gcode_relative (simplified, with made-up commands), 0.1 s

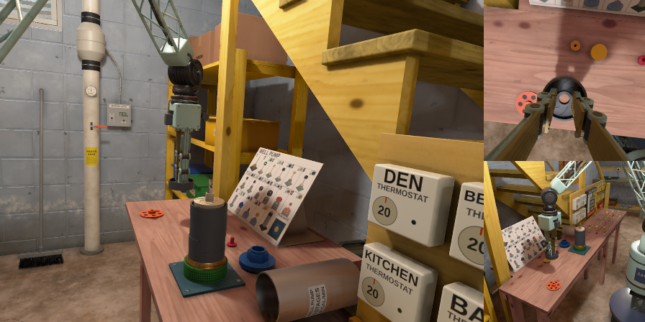R 533 -524 167, 2 -1 -100, -100 0 -2, 29. Camera -472 -287 386, 90 -41 -15, -40 -91 7

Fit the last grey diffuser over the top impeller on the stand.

G91 G1 X-21.8 Y0.8 Z9.2 A0.0 B0.0 C0.0 S20.0
